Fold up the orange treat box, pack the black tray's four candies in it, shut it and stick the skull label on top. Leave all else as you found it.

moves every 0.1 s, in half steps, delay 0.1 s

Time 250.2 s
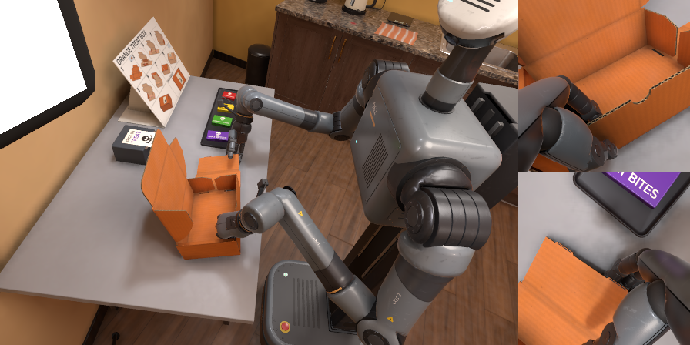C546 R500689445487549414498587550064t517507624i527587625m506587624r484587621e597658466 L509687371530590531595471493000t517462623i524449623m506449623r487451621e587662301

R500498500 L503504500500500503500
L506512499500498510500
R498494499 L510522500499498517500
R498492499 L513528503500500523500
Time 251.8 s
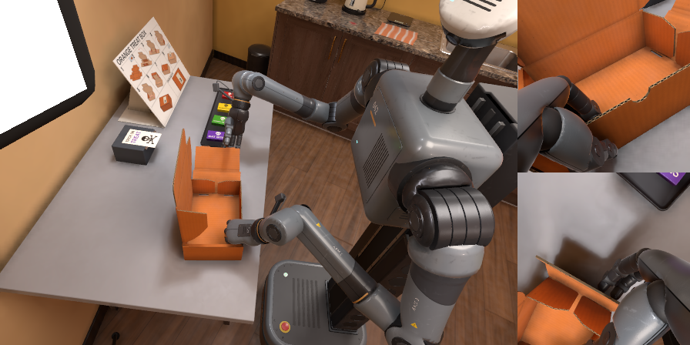C546 R496668435487530406499595531064t517507624i527586625m506588624r484588621e590653473 L511695371508595531600494493000t517462623i524449623m506450623r487451620e601660297

Rm500498500
R497500500
Rr500499500
hold
R496500499r500500501
hold
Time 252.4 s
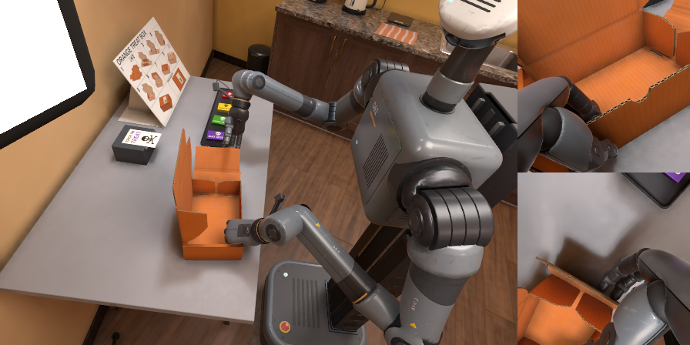C546 R496668435488530406499595531064t517507624i527586625m506587624r484587621e590653473 L511695371508595531600494493000t517462623i524448623m506450623r487451620e601660297

hold
hold
R495496491496500499500
R490492480491498498500
R490490467486496499500
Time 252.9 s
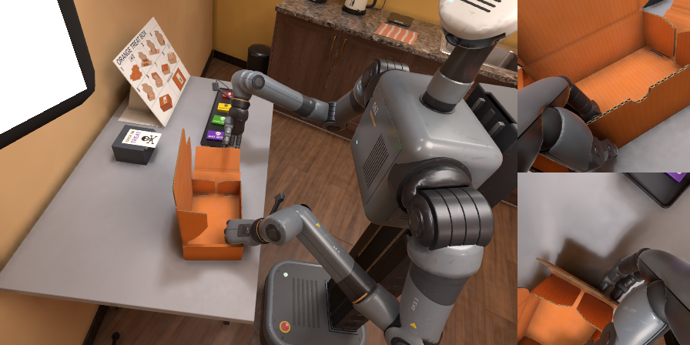C546 R495667434488528405499596529063t517507624i527586625m506587624r484587621e589653473 L511695371508595531600494493000t517462623i524448623m506450623r487451620e601660297

R491490455480496500500
R495494451476498499500m500499501
R498502453474498498500
R500516457475498496500m500500501
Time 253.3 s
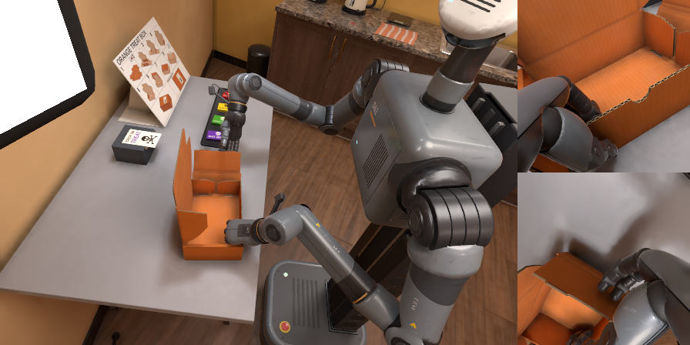C546 R494665424490513401499599513063t517507624i527586625m506586625r484587621e587656467 L511695371508595531600494493000t517462623i524448623m506450623r487451620e601660297

R501526466481500498500m500501500
R500536477490500500500m500502500
R499542489
R498540496507500501500
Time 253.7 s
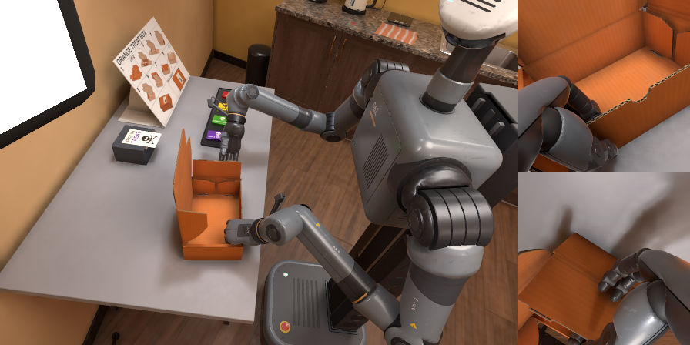C546 R494671418491502400500600502063t517507624i527586625m506585625r484587621e589659463 L511695371508595531600494493000t517462623i524448623m506450623r487451620e601660297

R498534496517502501500m500503500
R499522492526502502500
R499510489532502502500
R500502487534500501500m500499500
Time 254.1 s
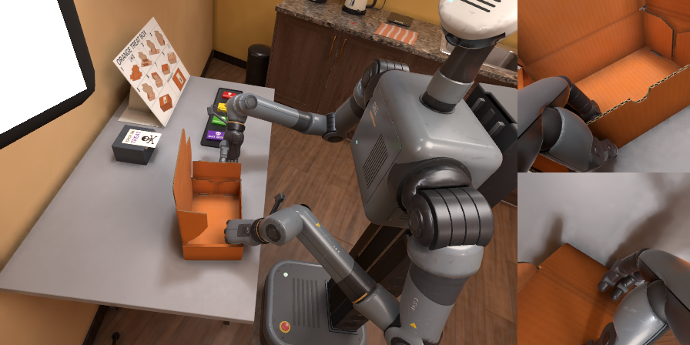C546 R494677417490516402499599516064t517506624i527586625m506588625r484587621e589658465 L511695371508595531600494493000t517462623i524448623m506450623r487451620e601660297

R499498484536500503500m500499500
R499498484536500503500
R499500484535500504500t500501499
R501500483536500505500
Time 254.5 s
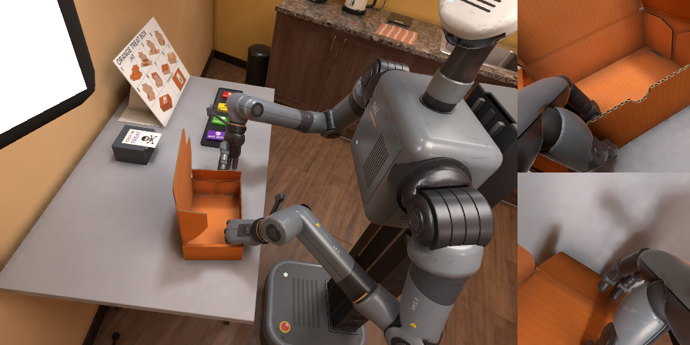C546 R494678414490542410497591542065t517505624i527586625m506587625r484587621e586656468 L511695371508595531600494493000t517462623i524448623m506450623r487451620e601660297

R501502483538502504500
R501504483536502505500t499502500
R501506483535500504500
R501506483535500504500
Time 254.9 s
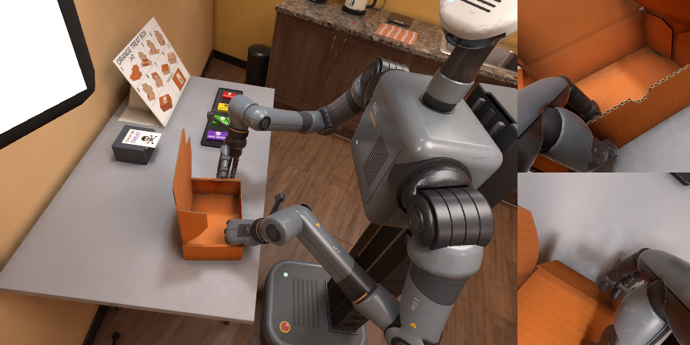C546 R495678412487564424494576565065t517506623i527586625m506587625r484587621e580654468 L511695371508595531600494493000t517462623i524448623m506450623r487451620e601660297

R499506484536500505500
R501508486536498505500t499501501
R501510486536498505500
R501512486535500504500
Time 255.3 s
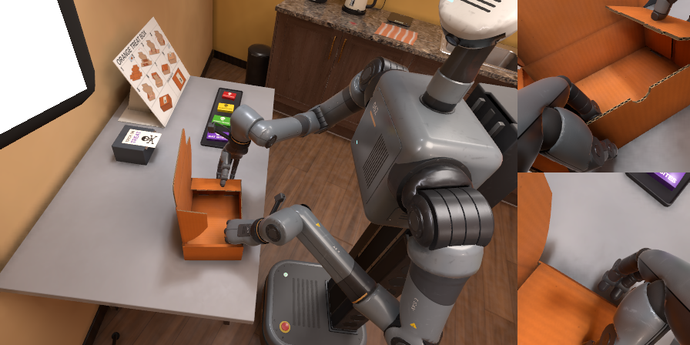C546 R495680409485582444491555583063t517507624i527586625m506587625r484587621e572653467 L511695371508595531600494493000t517462623i524448623m506450623r487451620e601660297

R501512486534500506500
R500516487531500506500
R499520492526500505500
R499520494518498503500
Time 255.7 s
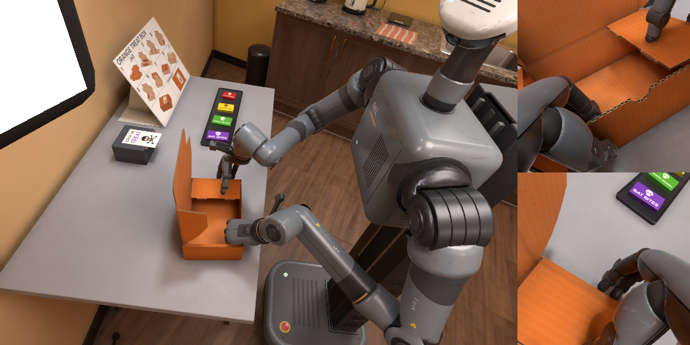C546 R495683407481592466489533594063t516508624i527586625m506587625r484587621e566652463 L511695371508595531600494493000t517462623i524448623m506450623r487451620e601660297

R500516497509498502500t500499499
R498510499504500501500
hold
R498502499
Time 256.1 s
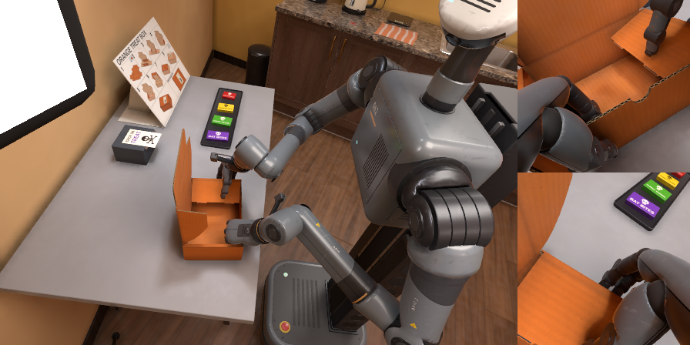C546 R496686407480594472488526596063t517507623i527586625m506587625r484587621e566652463 L511695371508595531600494493000t517462623i524448623m506450623r487451620e601660297

Rt500499500
hold
R496504502500504500500t500505501i500496500m500496500r500497500
R489508504502512504500t500506501i499495500m500495500r500496500
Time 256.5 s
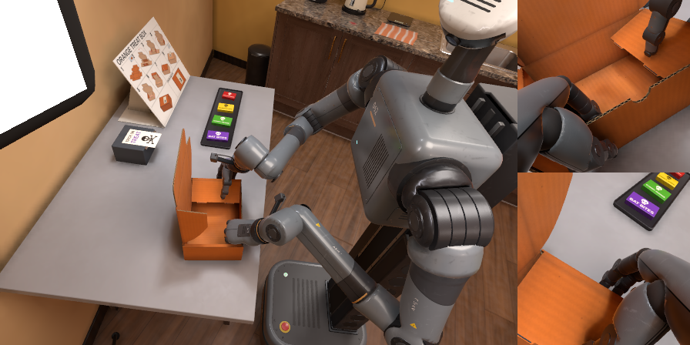C546 R496686407480594472488526596063t517507623i527586625m506587625r484587621e566652462 L511695371508595531600494493000t517462623i524448623m506450623r487451620e601660297

R484512505504518508500t500501500i499495500m500495500r500496500e492500491
R484512505506512512500i500495500m500495500r500495500
R486512505506506512500t501499500i500495500m500495500r500495500
R486514505504504511500i500495500m500495500r500495500
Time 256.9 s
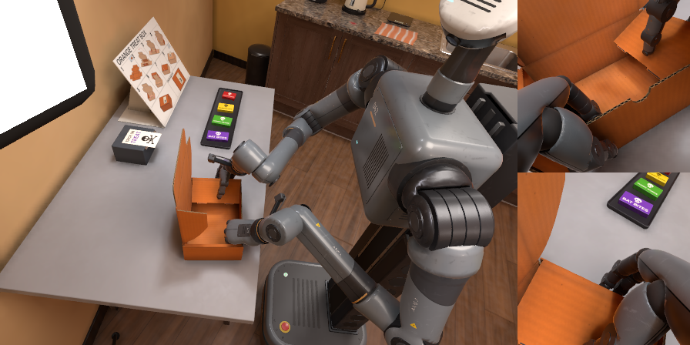C546 R493687408471593477495523597057t516507623i527580625m506581625r484582621e565652462 L511695371508595531600494493000t517462623i524448623m506450623r487451620e601660297

R485514506504502511500i500495500m500495499r500495500
R485512506506502512500t501502500i500495500m500494500r500495500
R485510506506504515500t501501500i500495500m500495500r500495500
R482508507506504515500i500495500m500495500r500494500
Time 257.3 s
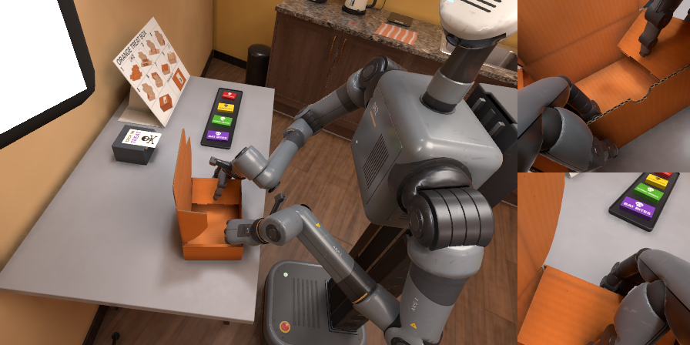C546 R490689409462590480495519598053t516505623i526574625m506574625r485576621e565652462 L511695371508595531600494493000t517462623i524448623m506450623r487451620e601660297

R481506508506502512500i500495500m500495500r501494500e506504495
R481506508505502514500i500495500m500495500r501494500e510508490
R482506507506504515500i500495500m500495500r501494500e510508490
R482506507506502515500i500495500m500495500r501494500e509508492
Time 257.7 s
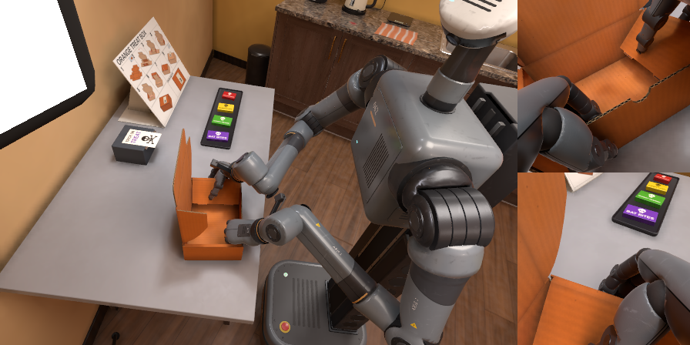C546 R486690411452587485495515599049t516503623i525568625m506568625r485569621e567653460 L511695371508595531600494493000t517462623i524448623m506450623r487451620e601660297

R481506508506502515500i500495500m500495500r501494500e508508493
R481506508506502515500i500495500m500495500r501494500e508508493
R484504508505502514500i500495500m500495500r501494500e509506492
R485504509506502512500i500495500m500495500r501494500e509506492
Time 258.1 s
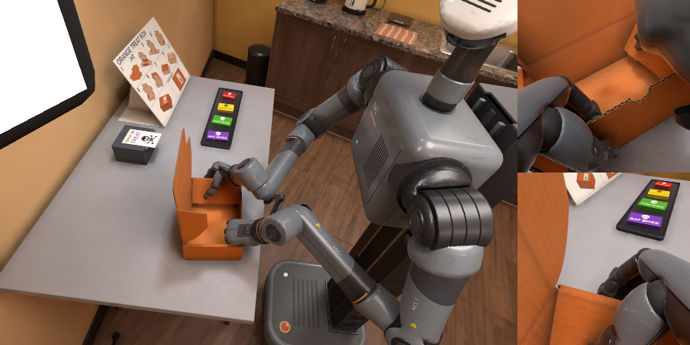C546 R482691412443581489495510599043t516503623i525562625m506562625r486561621e569655459 L511695371508595531600494493000t517462623i524448623m506450623r487451620e601660297

R487502507509502512500i500495500m500495500r501494499e507506491
R486502505509502512500i499495500m500495500r501494499e506508489
R488502503507502511500i499495500m500495500r500495500e506508489
R489504501507502511500i499494500m500494500e506506489
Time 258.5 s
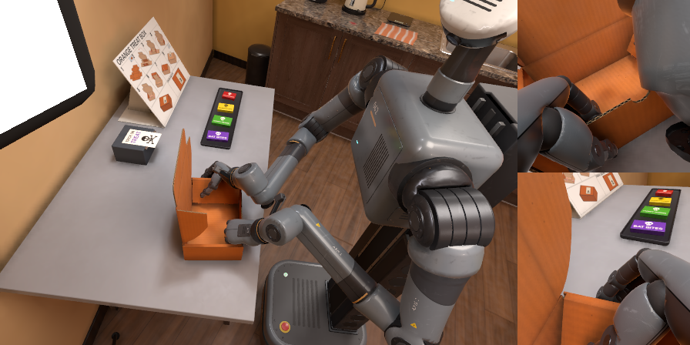C546 R480690413435576494495504600036t516503623i524556625m506556625r487553621e570656457 L511695371508595532600494493000t517462623i524448623m506450623r487451620e601660297

R490504500505500509500t501510500i500498499m500499499r500497500e507506488
R493504499504500505500t501517500i500496498m500499499e509508489
Rt502524499i500493496m500498498e507506491
Rt502525498i499492496m500497498r500497499
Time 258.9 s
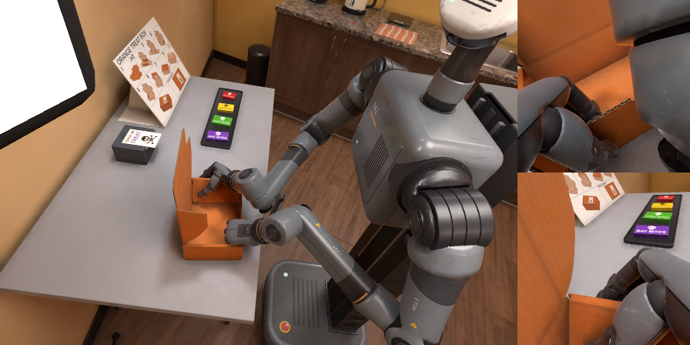C546 R478691413432573496495501600026t516510623i524552624m506553624r487551621e572658454 L511695371508595532600494493000t517462623i524448623m506450623r487451620e601660297

Rt502518497r500496498
Rt501514498i499488497m500493499r500495498
hold
R499500502498500499500t502519496i499486495m500492498
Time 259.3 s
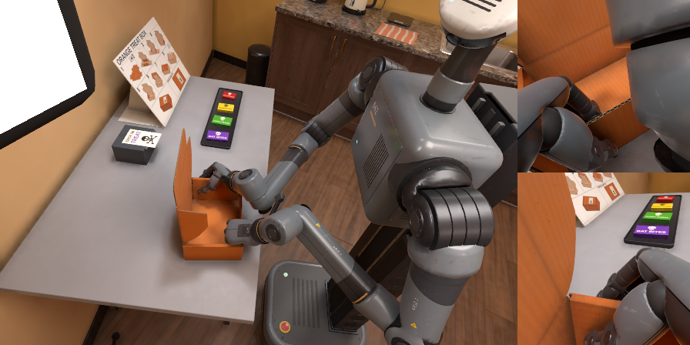C546 R478691413432573497495500600016t516517623i524549624m506550624r487550621e572658454 L511695371508595531600494493000t517462623i524448623m506450623r487451620e601660297

R502502501492500494500t503532491i498481491m500491496r500495498e519510492
R506504502486500489500t503532492i499483492e535516484 L503520500
R509504505483498487500t503530492e538516484 L503522500
R510504503484498488500t503534490i499483491m500492495r500494497e534514486 L502524501
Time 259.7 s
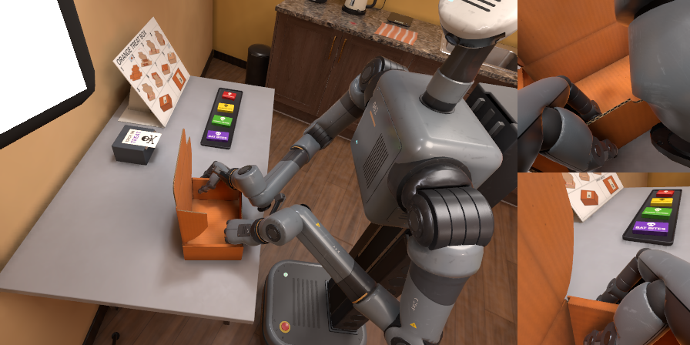C546 R479691414435576491496508600014t516517624i523546623m506548624r487549621e577660452 L511695371508595532600494493000t517462623i524449623m506450623r487451620e601660297

R508504499491498493500t504535489i498481490m500490495r501493497e520510490 L500524500
R504504495m500491494
Rt504533488i498481489m500489494
Rr501493497
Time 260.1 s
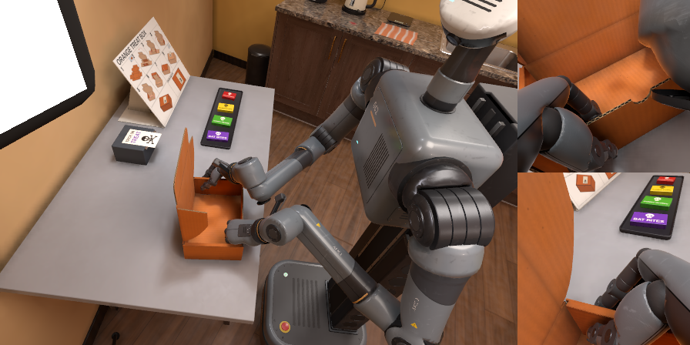C546 R480691415438577487496514599004t516525622i523545623m506547623r487548620e579661451 L512695371508595531600494493000t517463623i524449623m506450623r487451620e601660297

Rm500489494
hold
hold
R498506493509500505500t503530490i499484492
R493506492520502510500t502523493i499488494m500491495r500494497
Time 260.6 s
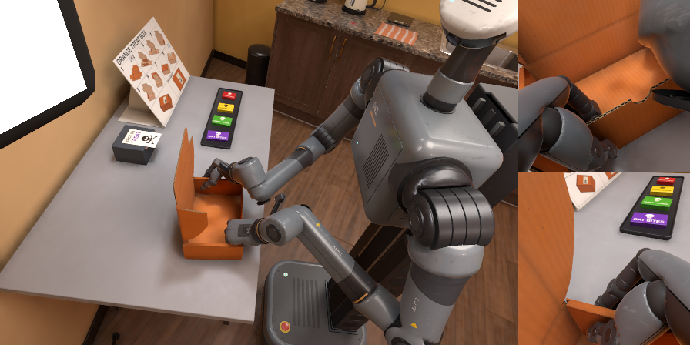C546 R480691415436576491496508600004t516526623i523545623m506546624r487547620e579661451 L512695371508595531600494493000t517462623i524449623m506450623r487451620e601660297

R489506491525502514500t501519495i499491495m500493496r500495498
R485508493526502515500t501515497i499492497m500494497r500496498e488500483
R484510495527502514500t501513497i499493497r500498499e494502475
R484512498527502514500t500512498i499492497m500496498e490502477
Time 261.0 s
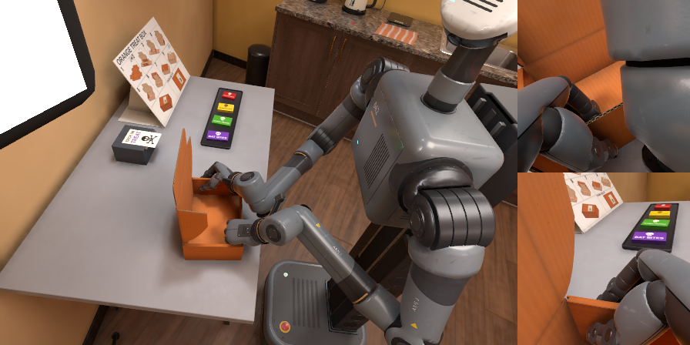C546 R478690414429570505497490599004t516525623i523546623m506545623r488545619e577661447 L511695371508595532600494493000t517462623i524448623m506450623r487451620e601660297

R487514500527500508500t500511498r500500501
R488520503525502504500t502512498i500494498m500498500r500501501
R488524503518502503500t502512498m500499500
R488528503
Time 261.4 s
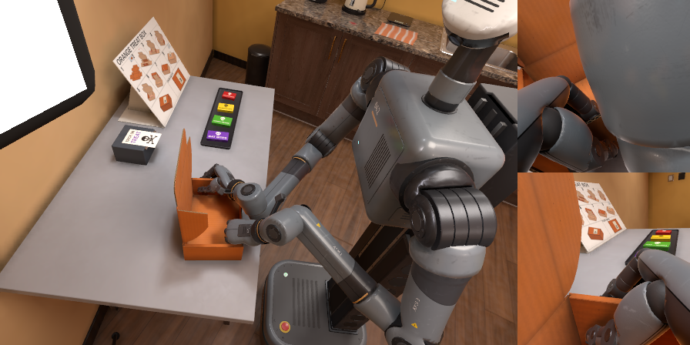C546 R478690414427567514495475597005t517523623i523546623m506544623r488546620e575661446 L511695371507595532600495493000t517462623i524448623m506450623r487451620e601660297

R488528503t501512498i500495498
R488530503
hold
Rt500511498
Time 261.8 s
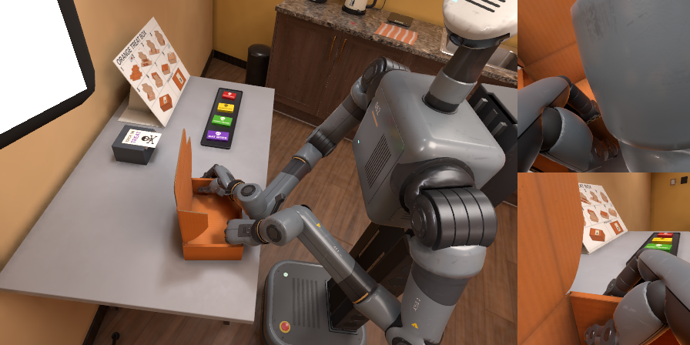C546 R478690414428568514494474597005t518523623i523546623m506544623r488546620e575661446 L511695371507595532600495493000t517462623i524448623m506450623r487451620e601660297

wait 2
R489528504501506506500t500505499i500498499
R489526504498506506500t500500501i500501500m500499500
R489522504494506508500t500499500m500501500r500501500
R488518503489506507500t500499500i500502501m500502500r500502500
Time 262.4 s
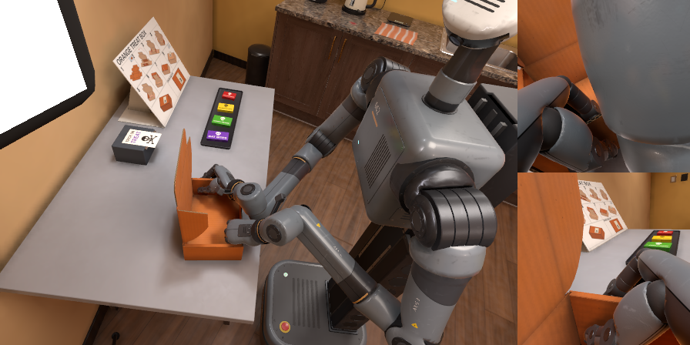C546 R478691414428569512495477597007t518522624i523546623m506544624r488546620e575661446 L511695371507595532600495493000t517462623i524448623m506450623r487451620e601660297

R490512500481504505500t500499499i500503501m500503500r500503500
R494508498475502503500t500498499i500505501m500504500r500504500
R498500496467502500500t500494500i501516500m500512501r499514501
R502494494461502498500t500490500i503527498m500527500r498525502e522504507
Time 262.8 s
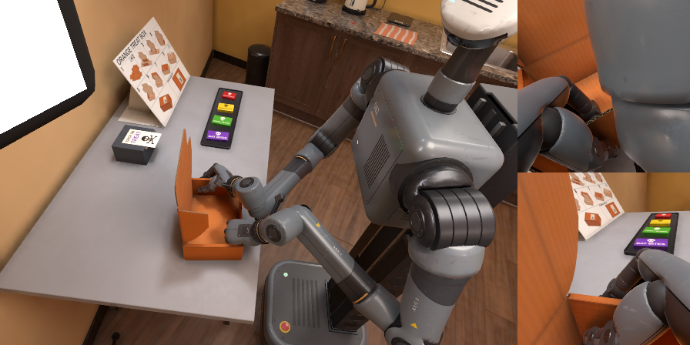C546 R478691413429571502497494600012t518520623i524548624m506549624r487549620e579662446 L511695371508595532600494493000t517462623i524448623m506450623r487452620e601660297

R506484495459500491500t499486500i503534498m500533499r498527501
R512474501458498485500t499484501i502524500m500525500r498518500
R514458508460494479500t500484500i502518501m500519500r499515499
R517444513465492473500t500484500i501514501m500515501r499516500e507500501
